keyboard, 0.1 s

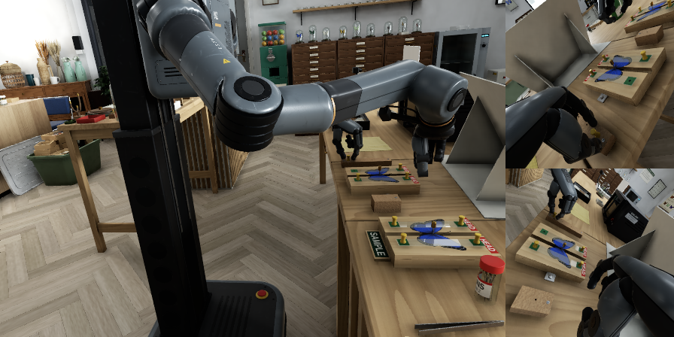R 355 300 697, 1 100 0, 46 0 89, 16, tips 17 24 108, 26 69 109, 6 43 74, -13 40 66. L 279 356 1013, 6 100 -6, -85 8 53, 8, tips 17 -29 123, 25 -63 125, 6 -44 74, -13 -40 66. Base. Camera 395, -3 35 94, 100 8 0

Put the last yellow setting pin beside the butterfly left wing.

L> x6 thumb 0 -1 0 index 0 1 0
